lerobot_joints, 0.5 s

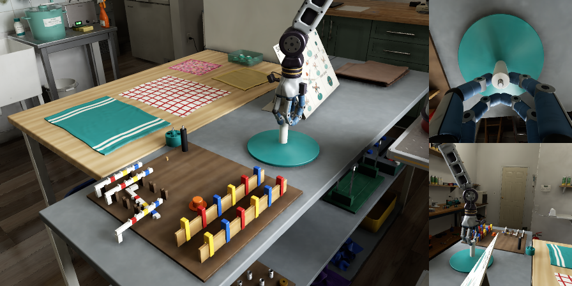R joints -25 30 122 1 28 119, 637 196 971, 0 1 -100, -8 -100 -1, 20, tips 18 -18 146, 18 19 146, -18 5 142, -18 -5 142. Torso joints 511. Base. Camera 77 1132 1499, 60 -63 -49, -74 -67 -4
{"j1.pos": -25.2, "j2.pos": 30.3, "j3.pos": 122.3, "j4.pos": 1.0, "j5.pos": 27.5, "j6.pos": 118.9, "grip.pos": 16, "thumb_x.pos": 17.9, "thumb_y.pos": -17.6, "thumb_z.pos": 146.1, "index_x.pos": 18.4, "index_y.pos": 18.8, "index_z.pos": 146.5, "middle_x.pos": -18.4, "middle_y.pos": 4.6, "middle_z.pos": 141.7, "ring_x.pos": -18.4, "ring_y.pos": -4.7, "ring_z.pos": 141.8, "t1.pos": 511.5, "forward.pos": 0.0, "left.pos": 0.0, "turn_left.pos": 0.0}

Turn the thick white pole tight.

{"j1.pos": -25.2, "j2.pos": 28.5, "j3.pos": 122.0, "j4.pos": 0.9, "j5.pos": 29.5, "j6.pos": 118.7, "grip.pos": 19, "thumb_x.pos": 17.8, "thumb_y.pos": -19.9, "thumb_z.pos": 145.7, "index_x.pos": 18.4, "index_y.pos": 21.0, "index_z.pos": 146.5, "middle_x.pos": -18.4, "middle_y.pos": 5.8, "middle_z.pos": 141.8, "ring_x.pos": -18.4, "ring_y.pos": -5.8, "ring_z.pos": 141.9, "t1.pos": 511.5, "forward.pos": 0.0, "left.pos": 0.0, "turn_left.pos": 0.0}
